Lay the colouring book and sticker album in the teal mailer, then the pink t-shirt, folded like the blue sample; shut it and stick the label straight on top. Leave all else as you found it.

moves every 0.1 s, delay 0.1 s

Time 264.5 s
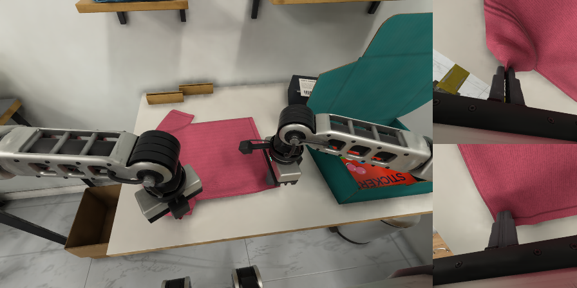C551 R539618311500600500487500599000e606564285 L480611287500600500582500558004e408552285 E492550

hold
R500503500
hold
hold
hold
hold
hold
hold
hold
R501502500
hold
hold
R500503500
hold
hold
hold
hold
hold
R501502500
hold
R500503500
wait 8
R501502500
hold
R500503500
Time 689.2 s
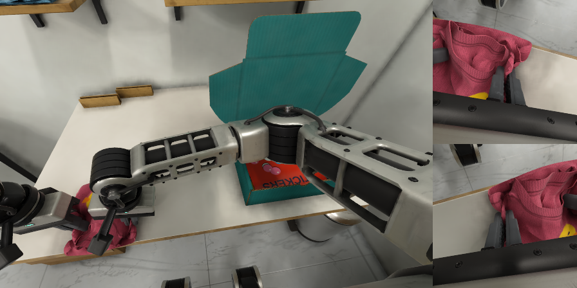C551 R451618285479598497403479485006e532562304 L423618281520598504403521485006e373545221 E492550

R499502500
hold
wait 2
R500499501 L501501500
R500497502500500499500 L500498501
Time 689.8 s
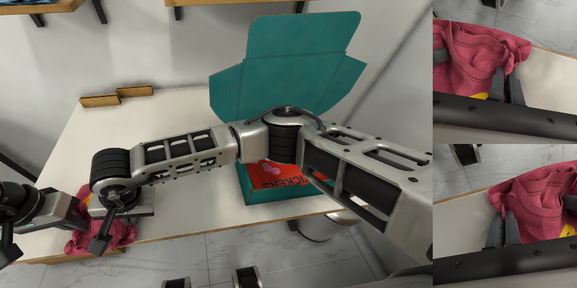C551 R451618285479598497403479485004e532561304 L424617281520598503403521485005e373545221 E492550

R499494503 L500496502
R499492502 L500493502500500499500
R499491502 L500492503
R499491503501500500500 L500492503501500500500
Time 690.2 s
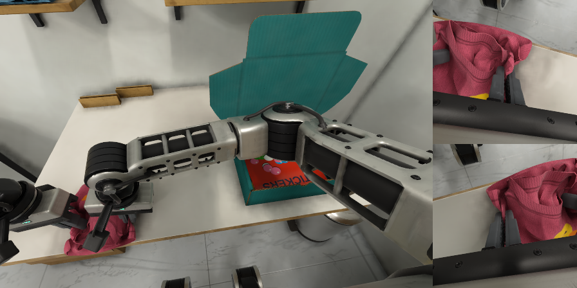C551 R451615285480598497403480485004e532560304 L424615281521598503403521485005e373544221 E492550

R500491503 L500492502502500500500
R500491502502500500500 L499492502502500500500
R500492502 L499493502
R499494502501500500500 L500495502501500501500
